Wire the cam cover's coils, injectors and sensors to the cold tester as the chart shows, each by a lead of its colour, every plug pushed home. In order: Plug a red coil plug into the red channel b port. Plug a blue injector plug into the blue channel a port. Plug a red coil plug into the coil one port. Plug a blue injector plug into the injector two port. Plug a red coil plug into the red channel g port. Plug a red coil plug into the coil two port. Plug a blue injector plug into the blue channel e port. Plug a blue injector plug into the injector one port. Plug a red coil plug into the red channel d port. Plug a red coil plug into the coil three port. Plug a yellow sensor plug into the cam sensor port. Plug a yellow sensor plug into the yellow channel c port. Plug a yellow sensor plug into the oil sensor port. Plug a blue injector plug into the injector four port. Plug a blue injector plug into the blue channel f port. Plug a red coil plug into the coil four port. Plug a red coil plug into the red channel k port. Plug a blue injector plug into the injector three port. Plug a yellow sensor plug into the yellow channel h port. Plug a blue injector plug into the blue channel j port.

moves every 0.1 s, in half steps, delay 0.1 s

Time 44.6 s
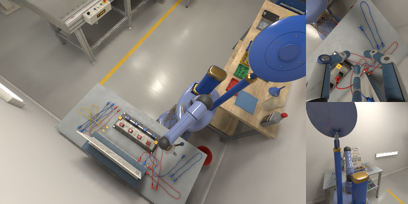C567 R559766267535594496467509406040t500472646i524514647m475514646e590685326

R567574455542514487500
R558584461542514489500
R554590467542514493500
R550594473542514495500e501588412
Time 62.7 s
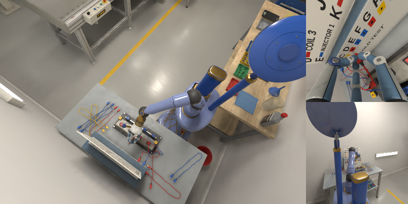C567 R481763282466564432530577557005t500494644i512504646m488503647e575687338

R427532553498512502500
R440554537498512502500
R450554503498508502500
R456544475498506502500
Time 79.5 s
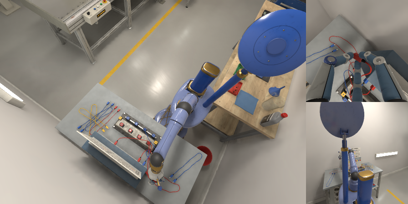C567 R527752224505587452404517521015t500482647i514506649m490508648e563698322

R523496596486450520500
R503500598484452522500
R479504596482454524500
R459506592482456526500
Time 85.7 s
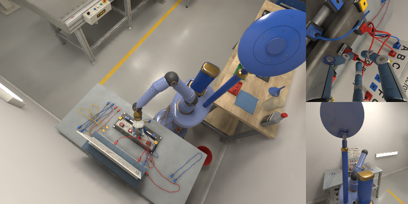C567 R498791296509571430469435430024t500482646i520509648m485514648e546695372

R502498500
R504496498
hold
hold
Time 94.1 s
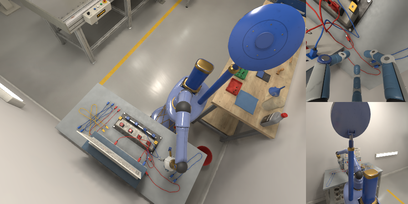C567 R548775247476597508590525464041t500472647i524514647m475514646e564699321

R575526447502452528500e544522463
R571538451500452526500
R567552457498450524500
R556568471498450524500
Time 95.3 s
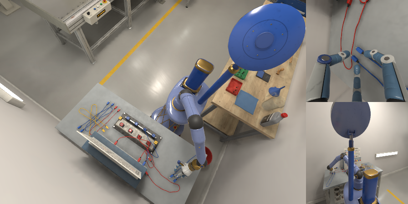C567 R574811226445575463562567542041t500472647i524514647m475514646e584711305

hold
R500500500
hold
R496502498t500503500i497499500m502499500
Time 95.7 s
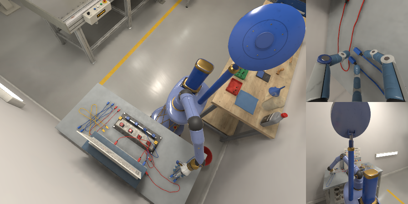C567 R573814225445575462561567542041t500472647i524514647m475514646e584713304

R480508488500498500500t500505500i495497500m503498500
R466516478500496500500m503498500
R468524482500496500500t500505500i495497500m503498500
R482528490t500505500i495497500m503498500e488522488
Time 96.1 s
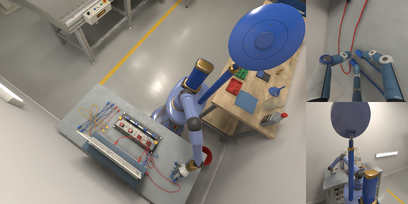C567 R570816223446575461561567543033t500476646i521512647m477513646e583715302

R494526496498498502500t500505500i495497500m504498500e492518490
R498522500t500505500i495497500e498514492
Rt500505500i495497499m504498500e502506498
R500506502t500505500i495498500
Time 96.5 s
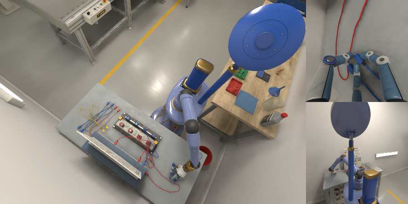C567 R567821221446574460559567544022t500482646i515508647m481509646e581719300

Rt500505500i495499500m503500501
Rt500505500i496499500m503500501
Rt500501500i499500500m500502501
Rt500509495i487494492m512496494
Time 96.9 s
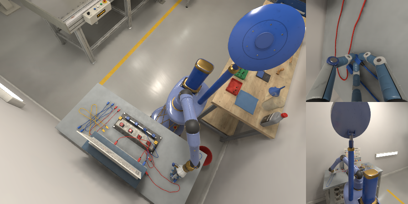C567 R567822221446574460559568544012t500488647i511505647m484507646e581719300

Rt500518488i476487482m523489485
Rt500522485i470484476m529486479
Ri471485476m529486479
Rt500518488
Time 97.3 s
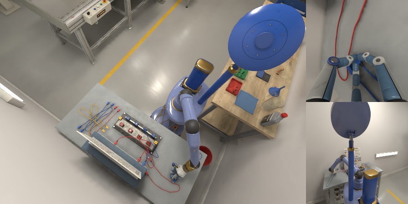C567 R567822221446574460559568544006t500492643i509503645m486504644e581719300

Rt500517489i471487477m529488479
R500498502t500517490i471488477
R498478502
R494452504502498500500
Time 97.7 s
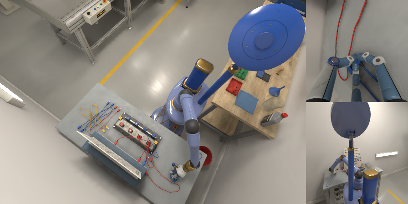C567 R567821221446574460559568544004t500494643i509503645m486505644e581719300

R484426512504494506500t500514491i470487476m530488478
R474412520506492514500
R464408528508490518500
R456408531510488518500
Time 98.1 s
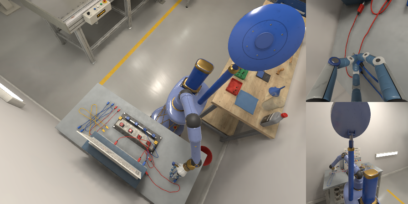C567 R563805224443571459552570549004t500494643i509503645m486505644e580709307

R448410537510490516500i469488475m530489478
R444416539510490516500
R439422543510490518500
R435426547510492518500
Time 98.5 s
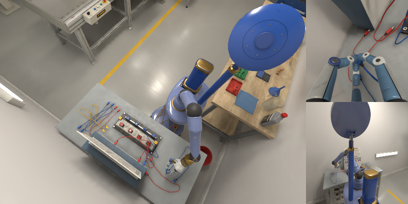C567 R551786233438566459538572558004t500494643i509503645m486505644e578696320

R429434551510492518500t500513492i469489475m531489477
R423444553510492518500
R419456557510492518500
R417466559512492518500
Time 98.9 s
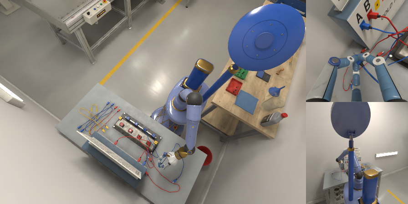C567 R535772244432560459525572565004t500494643i509503645m486505644e577687333

R415476561512492518500
R413486563512492518500t500512493i468489474m532489476
R413494563512492518500
R413500565512492518500
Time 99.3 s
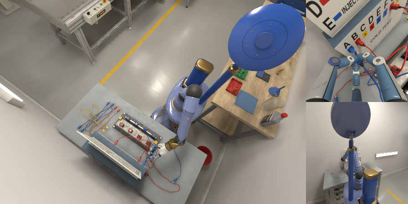C567 R516768258427554459510568572004t500494643i509504645m486505644e576683343

R413508565512494518500
R415518565512494516500
R413528559512494516500t500511493i467489473m533489475
R413532549512494518500
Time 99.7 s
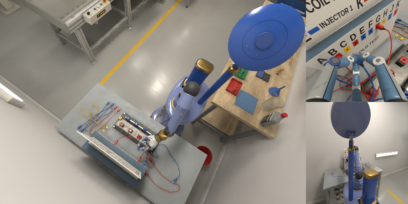C567 R497770272422548460498562578004t500494643i509504645m486505644e572682347

R420530521510494516500
R432524493506496510500t500510494m532490476e448526471
R450516479504498506500
R466508476
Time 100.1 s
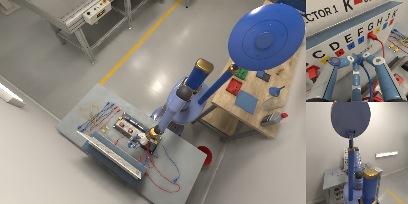C567 R481776275419543460489556582004t500494643i509504645m486505644e562686343

R486502484
hold
R500498500t500509495m533490475
hold
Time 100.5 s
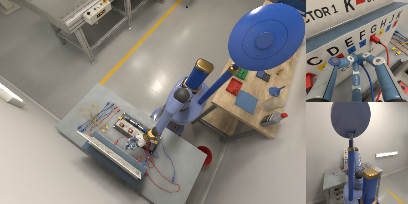C567 R478777272419543460489556582004t500494643i509504645m486505644e559689340

R500500498
hold
R496498498
R490498496498498500500t500508495i466490472
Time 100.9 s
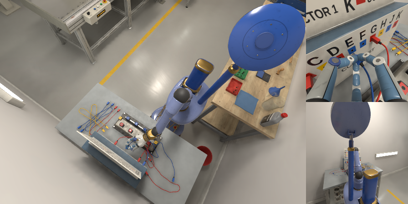C567 R478777272419543460489556582004t500494643i509504645m486505644e559689340

R490498494
R494500494
Rt500507496i467491473m533491475
hold
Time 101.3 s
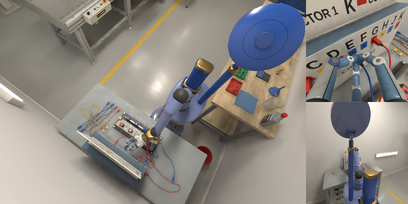C567 R476777271419542459488556582004t500494643i509504645m486505644e558689339

R500498500t500507497
Ri466491473
hold
hold
R496498498
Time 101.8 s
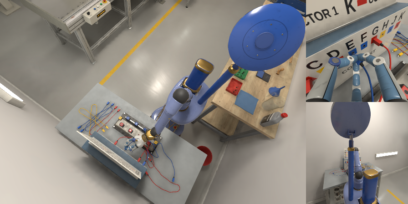C567 R476777271419542459488556582004t500494643i509504645m486505644e558689339

R494498496t500506497m534491475
R494500492
R494500488
R490498486
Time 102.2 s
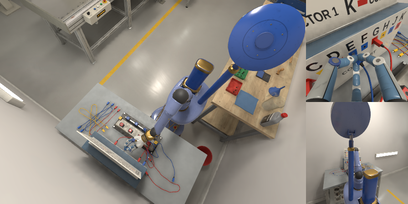C567 R475776270419542459488556582004t500494643i509504645m486505644e557690339

R488500484i466491473
R488500482t500505498
R488500480t500504498m534490474
hold
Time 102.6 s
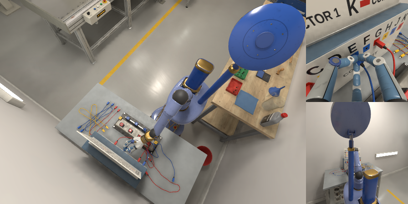C567 R474776268419543459488556582004t500495643i509505645m486507645e557691337

R490500488t500515489i472483477m528484480
Ri472483476
hold
Rt500513490
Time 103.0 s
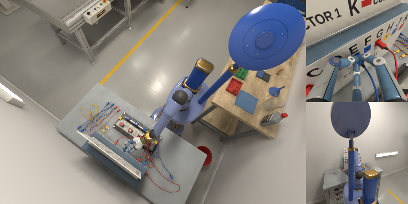C567 R474776267419543459488556582004t500497642i509506645m486507644e556691337

R492500490
Rt500513491
Rt500511493i475486481m525486484
R494500492t500504497i489494493m511494494
R496500496t500499500i500500501m500500501
R498500500t500499500i501500500m499500500
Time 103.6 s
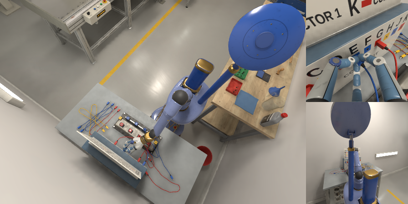C567 R474776267419543459488556582004t500497641i509505645m485508645e557691337

R500500502t500498501i501501500m499501500
R500502504t500497500i501501499m499501499
R502500504t500494501i503503500m497502500
R512496508t500481503i512508500m490507500
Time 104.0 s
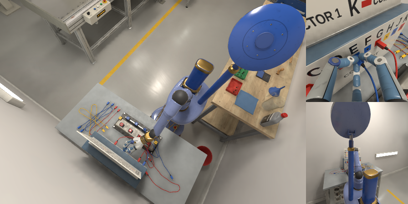C567 R474776267419542459488556582008t500495641i512506646m483508645e557691337

R526488512t500479504i513508500m489508501
R538482514498502498500t500484504i510506501m492506501
R544482515496506496500m498502501
R542484513490516490500m501499501
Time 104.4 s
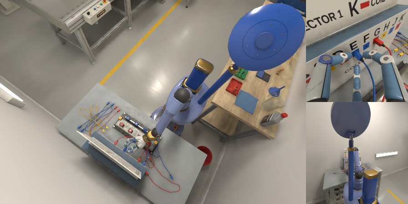C567 R479774270419542459488557581038t500475645i523513646m474515646e560688340

R536488508482524484500t500499501m503498501
R536488504476532480500
R540488502472538476500t500499500
R544490503470540476500
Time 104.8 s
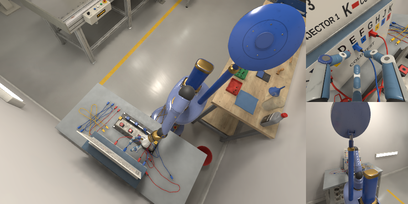C567 R487771272418546467508567574040t500473647i524514647m475514647e566685343

R542490503470540476500
R542492501470542476500
R542494497470542476500
R542494497470542476500
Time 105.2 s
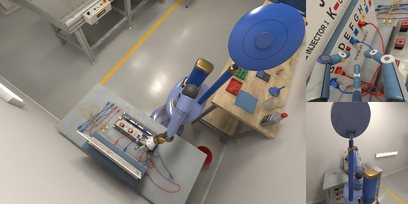C567 R497770273419555479540577549040t500472646i524514647m476514647e571683344

R542494497472544478500
R542496495472546478500
R542496493472546478500
R540496492474544480500
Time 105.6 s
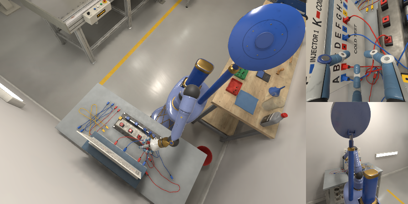C567 R506769273425566491564575515040t500472646i524514647m476514647e572683343

R542498491474544480500
R542498489474546480500
R540498488476546482500
R538498488476548482500
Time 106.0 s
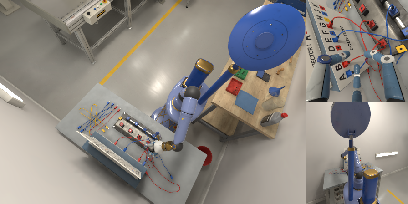C567 R516769271435576501573564476040t500472646i524514647m476514647e573684341

R538498488476548482500
R538500488478548482500
R540500488478548482500
R540500486478548482500
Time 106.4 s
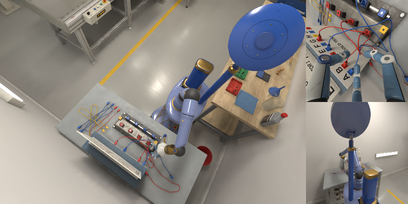C567 R525769269447584508565547440040t500472646i524514647m476514647e573685337

R538500486480548482500
R536500486482548482500
R536500486482550482500
R538502486482550482500
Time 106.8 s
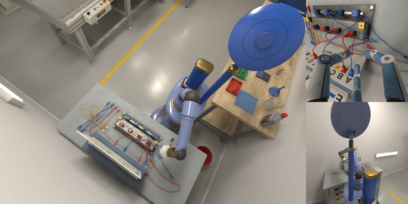C567 R534769266462592511543528414040t500472646i524514647m476514647e572687335

R538502484484550482500
R536502482484550482500
R536504484486550482500
R536506484486552482500
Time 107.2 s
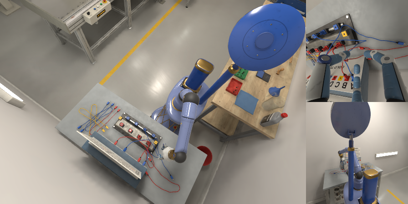C567 R543770263479597510509512401040t500472646i524514647m476514647e572688333

R536508480488552482500
R534510478488550482500
R530514478488550480500
R528516478490552480500
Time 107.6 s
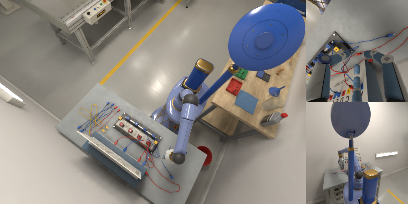C567 R552772258495600506472504404040t500472646i524514647m476514647e571689331

R526518476492552480500
R524522474492552480500
R518524474492550480500
R514526474492550478500
